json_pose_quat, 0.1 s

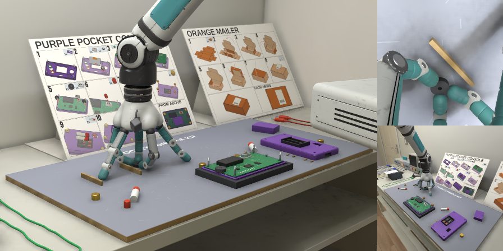R 531 376 11, 0 0 -100, 98 19 0, 18, tips 0 -17 132, 109 -35 133, 10 14 132, -10 14 133, -107 -35 134. Base. Camera -617 859 424, 86 -45 -25, -46 -89 2
{"arm": {"position": [0.531, 0.376, 0.011], "rotation": [0.000, -0.637, -0.771, 0.001], "gripper": 0.018, "thumb": [0.000, -0.017, 0.132], "index": [0.109, -0.035, 0.133], "middle": [0.010, 0.014, 0.132], "ring": [-0.010, 0.014, 0.133], "little": [-0.107, -0.035, 0.134]}, "base": [0.000, 0.000, 0.000]}

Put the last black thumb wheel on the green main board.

{"arm": {"position": [0.531, 0.376, 0.017], "rotation": [0.000, -0.637, -0.771, 0.000], "gripper": 0.015, "thumb": [0.000, -0.016, 0.131], "index": [0.103, -0.033, 0.137], "middle": [0.009, 0.013, 0.132], "ring": [-0.009, 0.012, 0.132], "little": [-0.106, -0.034, 0.135]}}
